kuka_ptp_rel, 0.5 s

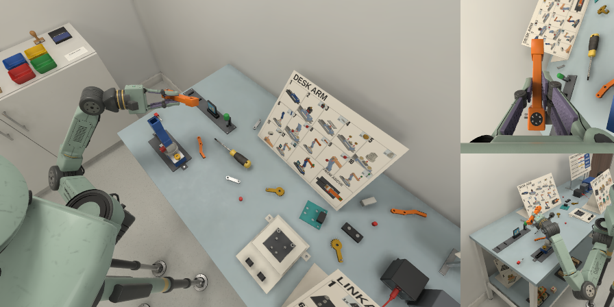R joints -75 69 50 128 70 59 71, 658 -46 244, 49 -84 -24, -51 -6 -86, 15. Torso joints 588. Base. Camera 195 -415 795, 47 18 -86, 28 -96 -5

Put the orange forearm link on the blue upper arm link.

PTP_REL {A1 -3.03, A2 -14.48, A3 -12.07, A4 9.57, A5 -11.21, A6 3.82, A7 23.35}
GRIP(0.3)
